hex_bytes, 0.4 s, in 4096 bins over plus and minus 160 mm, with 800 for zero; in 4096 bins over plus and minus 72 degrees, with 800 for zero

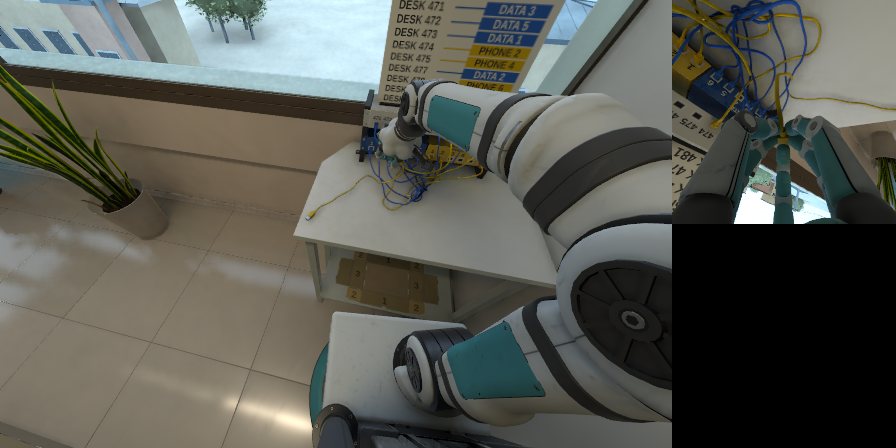R 160 418 556, -2 85 52, -97 -15 21, 17, tips 0 -16 144, 13 -3 146, 6 10 146, -14 17 145, -13 -5 147. Base. Camera 616, 0 81 59, 100 0 0

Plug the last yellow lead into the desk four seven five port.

48754D95C827701B5AFD1800800800800800800800800800800800800800800800800800800
